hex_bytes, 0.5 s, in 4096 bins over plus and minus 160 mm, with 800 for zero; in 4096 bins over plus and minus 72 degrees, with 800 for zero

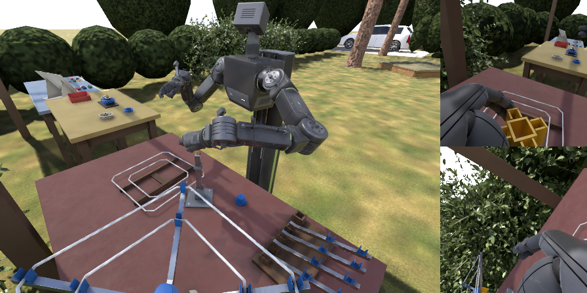R -209 241 878, 38 -10 -92, -84 38 -39, 81, tips 13 -11 103, 20 89 104, 5 90 105, -8 34 56, -18 33 50. L -83 361 624, 1 69 72, 100 -1 0, 58, tips 13 -3 105, 19 -74 105, 5 -73 105, -8 -36 47, -18 -35 43. Base. Camera 641, 0 52 86, 100 -1 0

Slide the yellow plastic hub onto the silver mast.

8008008008008008000008008008008008008008008008008008008008008008007C57FA8427F680180577F800800800800800800800800800800800800800800800800800800
